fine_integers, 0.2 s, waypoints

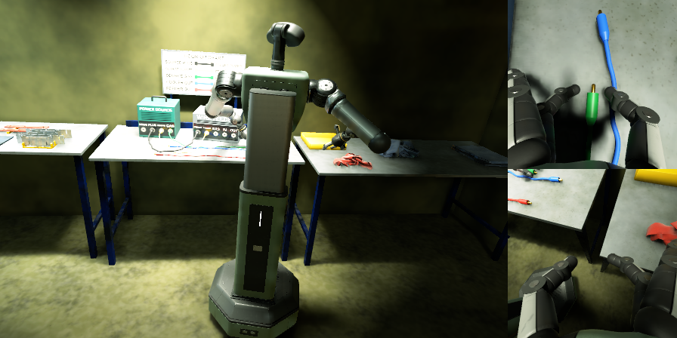R 376 -345 1002, 60 41 -68, 57 -82 1, 43, tips 0 -31 144, 23 101 131, 0 30 146, -23 100 131. L 621 124 870, 8 -62 -78, -99 -15 2, 35, tips 0 27 145, 23 -96 135, 0 -26 147, -23 -103 129. Base. Camera -1543 -72 1669, 91 8 -41, 12 -99 7
37615,-34512,100224,-25683,-8038,-11146,4286,0,-3100,14449,2303,10100,13067,0,2956,14613,-2303,10021,13132,62110,12438,86996,19852,-16915,6826,3488,0,2695,14470,2303,-9563,13511,0,-2563,14682,-2303,-10259,12911,0,0,0

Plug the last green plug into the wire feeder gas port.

37588,-34397,100297,-25683,-8046,-11153,4390,0,-3110,14443,2303,10325,12847,0,2963,14608,-2303,10339,12822,61799,14296,86912,20249,-16548,6907,3504,0,2691,14449,2303,-9967,13146,0,-2569,14652,-2303,-10383,12870,-3,4,-6
